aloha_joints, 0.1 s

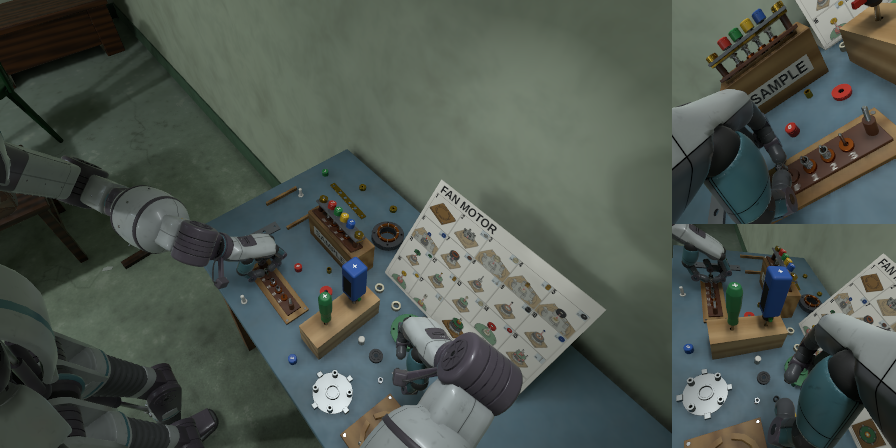R joints 25 51 -8 104 82 -91 -30, 536 -373 194, -25 2 -97, 54 83 -13, 10, tips 24 36 133, 26 80 135, 9 54 92. L joints 25 37 -60 128 -6 -88 69, 448 59 36, 7 1 -100, -100 -6 -7, 1, tips 24 -42 133, 27 -72 135, 9 -54 87. Torso joints 562. Base. Camera 286 -554 999, 32 53 -79, 84 -55 -2
[0.428, 0.640, -1.041, 2.237, -0.104, -1.527, 1.202, 0.01, 0.024, -0.042, 0.133, 0.027, -0.072, 0.135, 0.009, -0.054, 0.087, 0.442, 0.888, -0.136, 1.822, 1.435, -1.596, -0.520, 0.09, 0.024, 0.036, 0.133, 0.026, 0.080, 0.135, 0.009, 0.054, 0.092, 0.562, 0.000, 0.000, 0.000]

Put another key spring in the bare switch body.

[0.449, 0.700, -0.988, 2.297, 0.013, -1.524, 1.159, 0.05, 0.024, -0.038, 0.133, 0.026, -0.077, 0.135, 0.009, -0.054, 0.087, 0.458, 0.868, -0.176, 1.779, 1.466, -1.616, -0.697, 0.08, 0.024, 0.036, 0.133, 0.026, 0.080, 0.135, 0.009, 0.054, 0.093, 0.562, 0.000, 0.000, 0.000]
